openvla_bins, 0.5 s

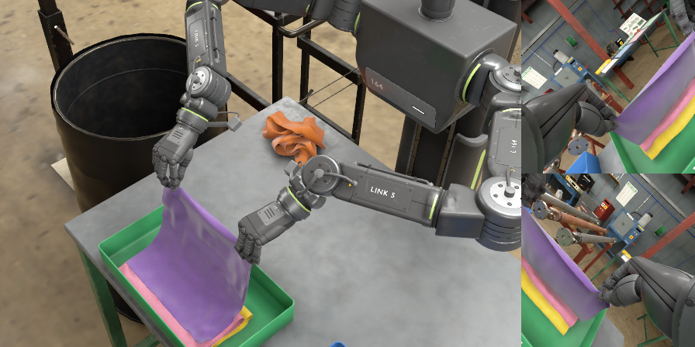R -171 20 1307, -16 84 52, -54 37 -76, 0, tips 13 33 105, 19 44 106, 3 43 105, -10 38 102, -23 40 92. L -24 140 1190, -26 76 60, 86 -11 51, 0, tips 12 -31 105, 16 -41 105, 4 -41 105, -11 -39 103, -23 -40 92. Base. Camera 1975, -1 -69 -72

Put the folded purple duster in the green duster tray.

142 133 149 135 131 125 0 128 128 128 128 128 128 128 128 128 128 128 128 128 128 128 141 133 149 132 135 123 0 128 128 128 128 128 128 128 128 128 128 128 128 128 128 128 128 128 128
